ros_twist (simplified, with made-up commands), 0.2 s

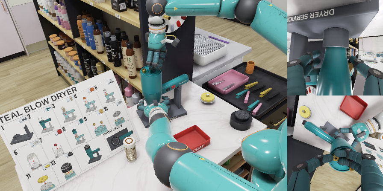R 549 -336 247, 2 0 -100, 2 100 0, 5, tips 0 -12 129, 12 6 127, -12 14 131. L 570 -312 84, 50 -80 -34, 85 53 0, 74, tips 0 46 145, 12 -45 146, -12 -46 147. Base. Camera 197 410 735, 40 -69 -60, -89 -45 -8

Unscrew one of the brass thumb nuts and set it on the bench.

right_twist: {linear: {x: 0.001, y: -0.013, z: 0.001}, angular: {x: -0.05, y: 0.00, z: 2.22}}
right_gripper: {position: 0.000}
right_thumb: {thumb_x: 0.000, thumb_y: 0.000, thumb_z: 0.000}
right_index: {index_x: 0.000, index_y: 0.000, index_z: 0.000}
right_middle: {middle_x: 0.000, middle_y: -0.007, middle_z: -0.005}
left_twist: {linear: {x: 0.000, y: 0.000, z: 0.000}, angular: {x: 0.00, y: 0.00, z: 0.00}}
left_gripper: {position: 0.074}
left_thumb: {thumb_x: 0.000, thumb_y: 0.000, thumb_z: 0.000}
left_index: {index_x: 0.000, index_y: 0.000, index_z: 0.000}
left_middle: {middle_x: 0.000, middle_y: 0.000, middle_z: 0.000}
cmd_vel: {linear: {x: 0.000, y: 0.000}, angular: {z: 0.00}}
